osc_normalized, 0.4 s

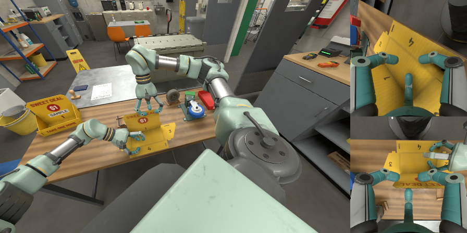R 448 -254 1002, -22 11 -97, 83 55 -12, 40, tips 0 -29 132, 25 15 132, -22 12 130. L 438 -155 849, -40 -61 -68, -55 76 -35, 47, tips 0 31 134, 27 -16 132, -27 -16 133. Base. Head -45 47. Camera 79 -56 1405, 48 -48 -73, -70 -71 0

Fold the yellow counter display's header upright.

[0.013, -0.007, -0.260, -0.031, -0.071, -0.002, 0.32, 0.000, 0.000, 0.000, 0.000, 0.000, 0.000, -0.030, 0.018, 0.013, 0.003, 0.000, -0.002, 0.000, 0.000, 0.000, 0.33, 0.000, 0.000, 0.000, 0.000, 0.000, 0.000, 0.000, 0.000, 0.000, 0.000, 0.000, 0.000, 0.000, 0.000]
